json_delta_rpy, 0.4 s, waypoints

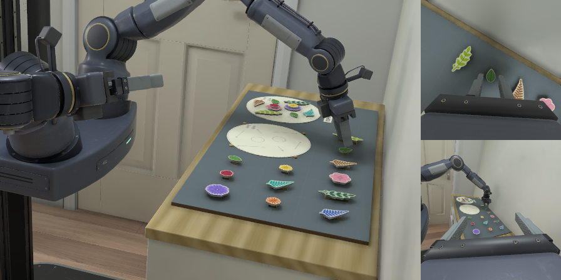R 352 -373 307, 51 86 -7, 81 -45 38, 110. L 691 201 55, 32 16 -93, 44 -90 0, 33. Base. Camera 724 -1320 653, -22 89 -39, 96 27 8

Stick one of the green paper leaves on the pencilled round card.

{"right": {"position": {"x": 0.2, "y": 0.1, "z": -0.1}, "rotation": {"roll": -0.1, "pitch": 0.0, "yaw": 0.0}}, "left": {"position": {"x": 8.5, "y": 2.6, "z": -24.4}, "rotation": {"roll": -0.4, "pitch": 0.0, "yaw": -0.5}}}
